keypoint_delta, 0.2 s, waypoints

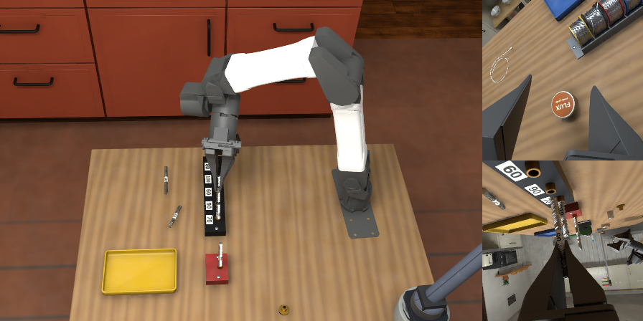R -9 1036 807, -9 56 -82, 99 0 -11, 7. L 150 1019 221, -82 57 1, 42 59 70, 75. Camera 1129, 3 76 65, 100 -4 0

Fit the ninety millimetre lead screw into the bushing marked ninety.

R499502500507500498497500500 L500500500
